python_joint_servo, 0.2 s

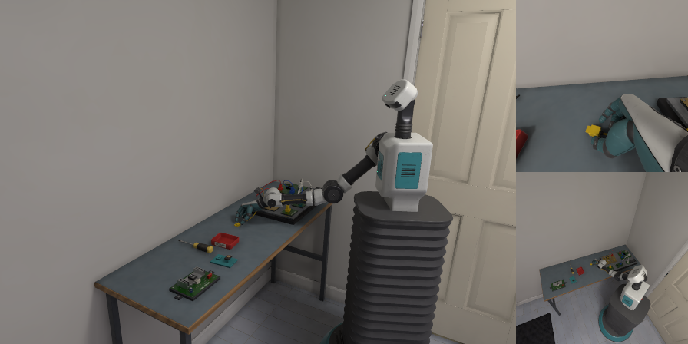R joints 39 2 46 0 -31 57, 712 -228 23, 45 49 -75, 73 -68 -1, 16, tips 15 25 125, 15 69 126, 6 43 74, -10 40 66, -21 39 60. Torso joints 374. Base. Camera 470 1568 888, 8 -95 -31, -100 -8 1
arm.servo_j([0.681, 0.027, 0.805, 0.006, -0.537, 0.998])
arm.gripper.move(0.016)
arm.move_thumb(0.015, 0.025, 0.125)
arm.move_index(0.015, 0.069, 0.126)
arm.move_middle(0.006, 0.043, 0.074)
arm.move_ring(-0.010, 0.040, 0.066)
arm.move_little(-0.021, 0.039, 0.060)
torso.move(0.374)
base.move(0.000, 0.000, 0.000)

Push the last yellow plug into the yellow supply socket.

arm.servo_j([0.694, 0.022, 0.738, -0.016, -0.481, 1.015])
arm.move_little(-0.021, 0.039, 0.059)
